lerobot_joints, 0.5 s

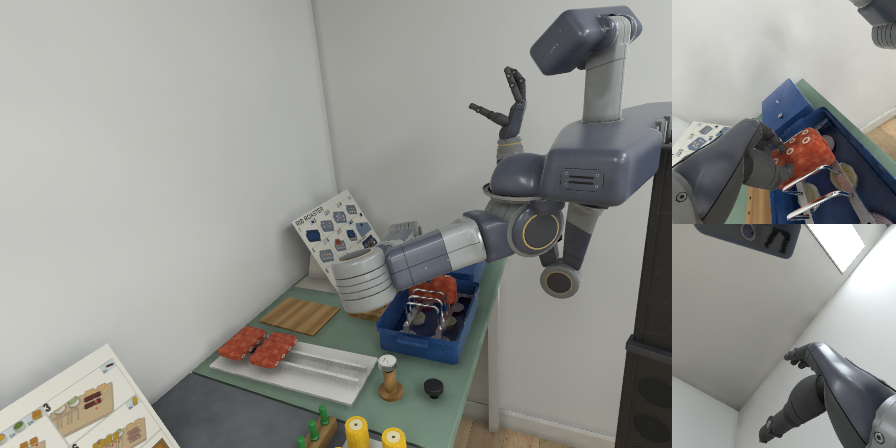R joints -35 18 25 133 -8 26 12, 334 -154 630, 66 14 74, -69 -27 67, 96, tips 15 -12 123, 21 106 124, 4 106 125, -13 107 122, -28 104 102. L joints 58 81 -105 116 83 -34 -14, 401 63 158, 10 -15 -98, -35 92 -18, 5, tips 15 -39 124, 15 -73 125, 6 -45 62, -10 -42 56, -22 -41 51. Torso joints 686. Base. Camera -214 872 694, 73 -60 -33, -66 -74 -13
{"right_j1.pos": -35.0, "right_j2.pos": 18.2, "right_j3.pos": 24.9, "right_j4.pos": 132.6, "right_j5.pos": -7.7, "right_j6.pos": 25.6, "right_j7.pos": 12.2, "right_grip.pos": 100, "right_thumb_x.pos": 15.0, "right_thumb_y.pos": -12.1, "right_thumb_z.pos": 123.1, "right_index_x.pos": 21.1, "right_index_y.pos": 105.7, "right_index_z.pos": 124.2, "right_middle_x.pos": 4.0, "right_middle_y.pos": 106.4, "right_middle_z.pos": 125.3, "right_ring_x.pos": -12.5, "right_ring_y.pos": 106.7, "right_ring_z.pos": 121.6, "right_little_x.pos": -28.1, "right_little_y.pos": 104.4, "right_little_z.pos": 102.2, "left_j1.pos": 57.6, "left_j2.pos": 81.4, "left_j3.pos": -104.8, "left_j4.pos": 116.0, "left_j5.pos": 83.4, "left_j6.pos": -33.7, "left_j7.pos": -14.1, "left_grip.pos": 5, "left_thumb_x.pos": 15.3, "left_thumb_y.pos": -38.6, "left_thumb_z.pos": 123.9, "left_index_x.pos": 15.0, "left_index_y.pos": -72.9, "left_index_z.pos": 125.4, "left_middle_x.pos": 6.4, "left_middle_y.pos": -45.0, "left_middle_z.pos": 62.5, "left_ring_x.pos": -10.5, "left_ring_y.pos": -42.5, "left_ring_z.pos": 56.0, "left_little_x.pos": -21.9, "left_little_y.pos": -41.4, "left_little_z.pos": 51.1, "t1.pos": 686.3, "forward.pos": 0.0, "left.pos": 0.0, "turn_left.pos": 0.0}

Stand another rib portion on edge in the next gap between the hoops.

{"right_j1.pos": -34.9, "right_j2.pos": 18.4, "right_j3.pos": 24.7, "right_j4.pos": 132.6, "right_j5.pos": -7.9, "right_j6.pos": 25.4, "right_j7.pos": 12.3, "right_grip.pos": 100, "right_thumb_x.pos": 14.9, "right_thumb_y.pos": -12.0, "right_thumb_z.pos": 123.1, "right_index_x.pos": 21.1, "right_index_y.pos": 105.6, "right_index_z.pos": 124.3, "right_middle_x.pos": 3.9, "right_middle_y.pos": 106.3, "right_middle_z.pos": 125.3, "right_ring_x.pos": -12.6, "right_ring_y.pos": 106.7, "right_ring_z.pos": 121.6, "right_little_x.pos": -28.2, "right_little_y.pos": 104.3, "right_little_z.pos": 102.2, "left_j1.pos": 57.1, "left_j2.pos": 79.2, "left_j3.pos": -108.6, "left_j4.pos": 114.3, "left_j5.pos": 80.2, "left_j6.pos": -30.9, "left_j7.pos": -14.4, "left_grip.pos": 0, "left_thumb_x.pos": 17.4, "left_thumb_y.pos": -59.9, "left_thumb_z.pos": 114.7, "left_index_x.pos": 17.9, "left_index_y.pos": -49.8, "left_index_z.pos": 118.7, "left_middle_x.pos": 6.4, "left_middle_y.pos": -45.0, "left_middle_z.pos": 62.4, "left_ring_x.pos": -10.7, "left_ring_y.pos": -42.7, "left_ring_z.pos": 55.7, "left_little_x.pos": -21.1, "left_little_y.pos": -40.5, "left_little_z.pos": 51.7, "t1.pos": 685.3, "forward.pos": -0.1, "left.pos": 0.1, "turn_left.pos": 0.0}
